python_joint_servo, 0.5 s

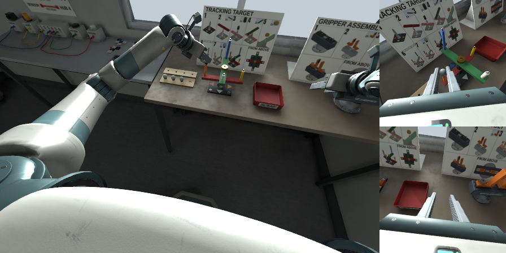R joints 80 68 -83 118 -133 65 62, 684 -403 159, 71 -4 -71, -6 -100 0, 44. L joints 61 30 -50 97 -127 71 16, 781 88 159, 59 -43 -69, -59 -81 -1, 22. Torso joints 656. Base. Camera 121 15 568, 53 13 -84, 23 -97 0
right.servo_j([1.402, 1.194, -1.442, 2.062, -2.314, 1.132, 1.083])
right.gripper.move(0.044)
left.servo_j([1.068, 0.516, -0.871, 1.698, -2.224, 1.234, 0.282])
left.gripper.move(0.022)
torso.move(0.656)
base.move(0.000, 0.000, 0.000)

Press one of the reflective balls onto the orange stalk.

right.servo_j([1.403, 1.190, -1.443, 2.055, -2.311, 1.132, 1.080])
left.servo_j([1.069, 0.512, -0.875, 1.685, -2.217, 1.238, 0.276])
left.gripper.move(0.000)
torso.move(0.655)
